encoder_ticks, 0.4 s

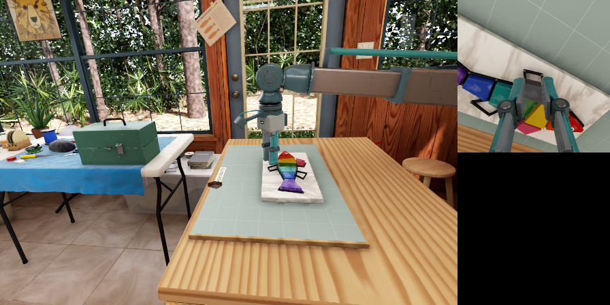R joints 15 96 165 171 0 -96 -36, 815 -204 68, 0 0 -100, 35 -93 0, 19. Torso joints 603. Base. Camera 944 466 346, -1 -93 -36, -100 3 -6
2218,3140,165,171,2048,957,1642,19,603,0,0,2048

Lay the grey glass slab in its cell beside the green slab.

2218,3127,164,170,2048,969,1636,12,603,0,0,2048
